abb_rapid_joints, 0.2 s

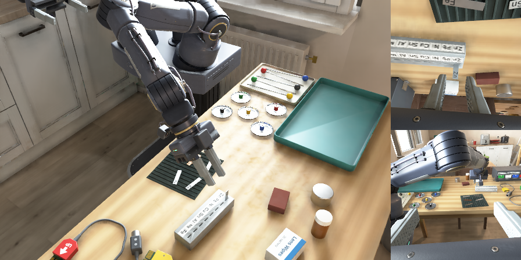R joints 2 15 -11 113 60 84 48, 381 -92 297, -3 98 -17, 100 4 4, 110. L joints -22 77 -90 87 46 37 34, 513 523 83, 6 64 -77, -100 10 0, 28. Torso joints 532. Camera 987 819 689, -62 -46 -64, -58 81 -2
T_ROB_R: MoveAbsJ [1.9,15.0,-11.5,113.3,60.1,83.9,47.6], vmax, fine, tool0;
T_ROB_R: g_MoveTo 110.0;
T_ROB_L: MoveAbsJ [-21.8,76.7,-90.2,86.8,46.3,36.7,33.8], vmax, fine, tool0;
T_ROB_L: g_MoveTo 27.9;
Set_torso [532.1];

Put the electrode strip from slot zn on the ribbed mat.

T_ROB_L: MoveAbsJ [-21.2,76.8,-89.9,86.5,46.4,36.4,33.7], vmax, fine, tool0;
